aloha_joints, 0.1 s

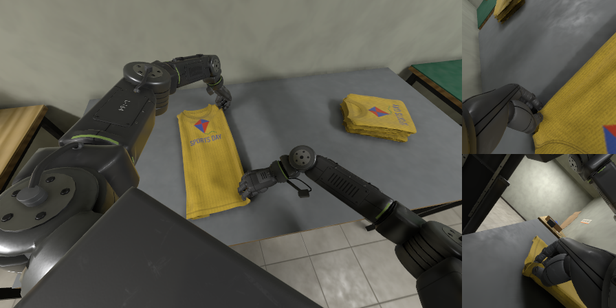R joints 57 16 -84 88 114 -64 -79, 328 100 24, -24 24 -94, -65 68 34, 0, tips 14 40 101, 19 50 105, 3 47 105, -11 43 102, -23 45 92. L joints 80 38 -104 37 114 -58 -55, 627 390 23, -19 29 -94, -65 68 34, 0, tips 10 -43 100, 18 -50 105, 3 -52 106, -11 -45 102, -23 -46 92. Torso joints 702. Base. Head 30 55. Camera 117 38 561, 49 29 -82, 50 -87 0
[1.402, 0.660, -1.824, 0.652, 1.991, -1.011, -0.954, 0.00, 0.010, -0.043, 0.100, 0.018, -0.050, 0.105, 0.003, -0.052, 0.106, -0.011, -0.045, 0.102, -0.023, -0.046, 0.092, 0.993, 0.279, -1.474, 1.535, 1.985, -1.117, -1.372, 0.00, 0.014, 0.040, 0.101, 0.019, 0.050, 0.105, 0.003, 0.047, 0.105, -0.011, 0.043, 0.102, -0.023, 0.045, 0.092, 0.702, 0.000, 0.000, 0.000, 0.523, 0.960]

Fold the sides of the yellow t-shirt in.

[1.405, 0.659, -1.831, 0.662, 1.980, -1.003, -0.941, 0.00, 0.018, -0.067, 0.083, 0.017, -0.030, 0.095, 0.004, -0.040, 0.100, -0.011, -0.045, 0.102, -0.023, -0.046, 0.092, 0.992, 0.279, -1.474, 1.532, 1.985, -1.119, -1.375, 0.00, 0.019, 0.069, 0.081, 0.016, 0.027, 0.094, 0.004, 0.037, 0.100, -0.010, 0.043, 0.102, -0.023, 0.046, 0.092, 0.702, 0.000, 0.000, 0.000, 0.522, 0.960]
